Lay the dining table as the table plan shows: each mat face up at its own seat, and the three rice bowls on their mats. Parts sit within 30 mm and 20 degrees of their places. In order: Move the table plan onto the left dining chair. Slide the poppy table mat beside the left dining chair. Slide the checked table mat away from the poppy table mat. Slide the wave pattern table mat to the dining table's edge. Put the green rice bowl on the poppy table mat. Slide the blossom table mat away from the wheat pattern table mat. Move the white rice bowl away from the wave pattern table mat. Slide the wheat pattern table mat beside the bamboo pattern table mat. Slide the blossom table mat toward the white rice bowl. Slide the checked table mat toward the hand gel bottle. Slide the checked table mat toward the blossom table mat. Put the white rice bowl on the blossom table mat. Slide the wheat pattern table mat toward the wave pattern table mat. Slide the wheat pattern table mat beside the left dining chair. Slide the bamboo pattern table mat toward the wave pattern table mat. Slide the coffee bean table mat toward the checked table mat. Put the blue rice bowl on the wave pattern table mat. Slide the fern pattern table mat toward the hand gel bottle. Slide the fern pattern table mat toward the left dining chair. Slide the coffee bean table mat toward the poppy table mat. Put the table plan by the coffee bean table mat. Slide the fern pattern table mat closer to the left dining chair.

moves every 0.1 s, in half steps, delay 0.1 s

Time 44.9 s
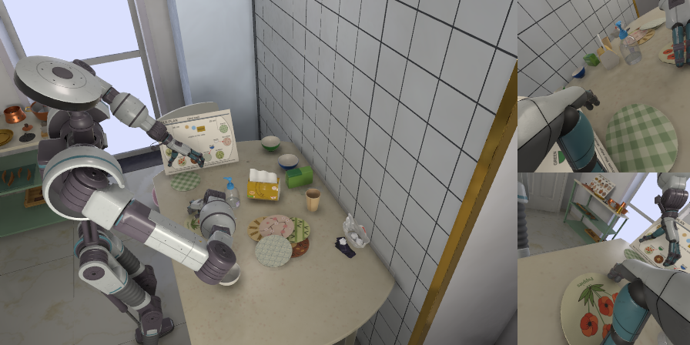C540 R414860593500600502434498575119t520469642i530646643m506649643e450778467 L384845684501600502400501509119t521531642i530353642m506353643e277712697

hold
hold
hold
L499518478500502500500
L497536458500506500500
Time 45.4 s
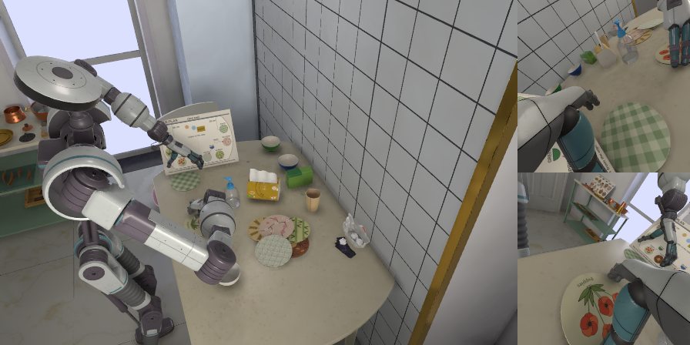C540 R414860593500600502434498575119t520469642i530646643m506649643e450778467 L384846683500600500400500509119t521531642i530353642m506353643e278712698

L497548449502508500500
L498548455502506500500
L498550462500504500500
L499544478
L500534492
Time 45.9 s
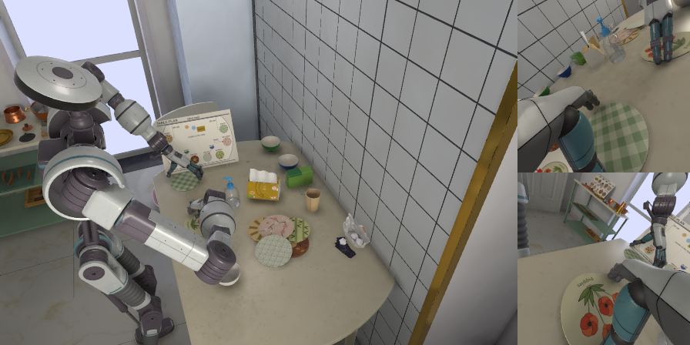C540 R414860593500600502434498575119t520469642i530646643m506649643e450778467 L383858672500600501401500514119t521531642i530353642m506353643e287718700

hold
L498512498
Lm500501501
hold
L500510500500500502500t501497502i500504503m500499500
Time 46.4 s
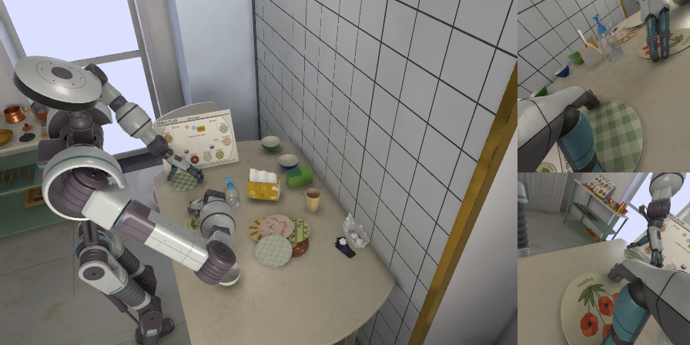C540 R414860593500600502434498575119t519469642i529646643m505649643e450778467 L383860671502600501401502514119t521531641i530352642m505352642e288718700

L500512500t501495503i500504502m500501501
L502512498
L503512497
L511512494500502500500
Rt503503501 L526514486
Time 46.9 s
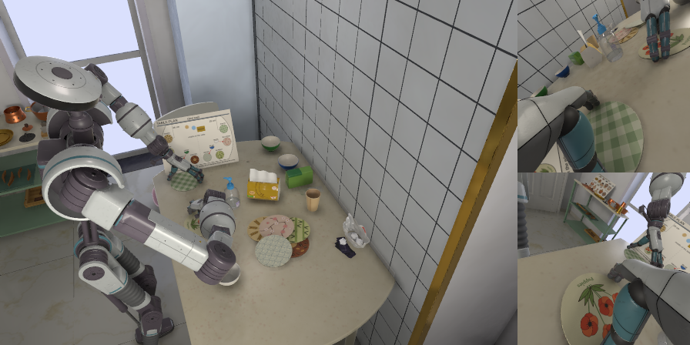C540 R414860593500600502434498575119t519469642i529646643m505649643e450778467 L384860671502600501401502514119t520532641i529354643m505353643e288719700

L546512478498502502500
L572512472499500504500
L591512478499498504500
L602510490499492504500
L607510503501486504500
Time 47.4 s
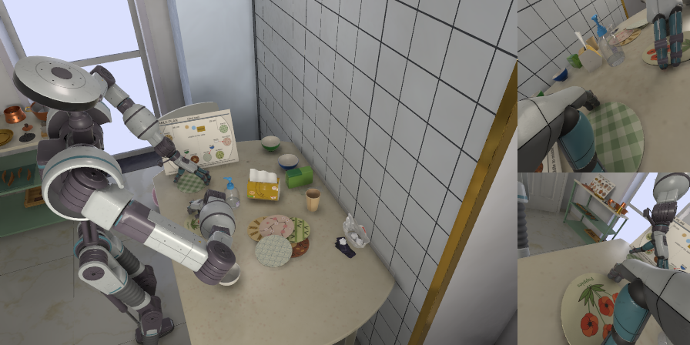C540 R414860593500600502434498575119t519469641i529646643m505649643e450778467 L399860666502600501401502513119t521533641i530355643m506354642e302724702

L609510513501480504500
L604510518501480504500
L596510520501486504500
L582510517501492504500
L567510514
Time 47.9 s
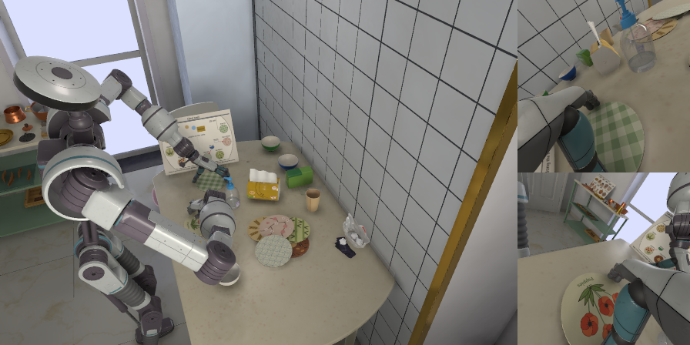C540 R414860593500600502433498575119t520469641i529646643m505649643e450778467 L424859669502600501400502499119t522533641i530355643m506354643e320729703

L545510511
L524510505
L509510502
hold
hold
